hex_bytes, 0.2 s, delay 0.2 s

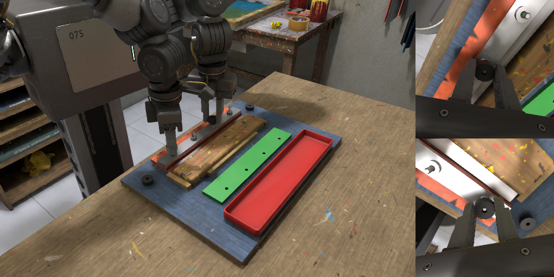R -91 443 580, 0 100 0, 20 0 -98, 25. L 5 443 696, 0 100 0, 95 0 -32, 24. Camera 507, -1 59 81, 100 2 0

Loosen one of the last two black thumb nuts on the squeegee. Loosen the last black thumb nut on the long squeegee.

800800800802803A43AF98008008007FD7FFA4FB13
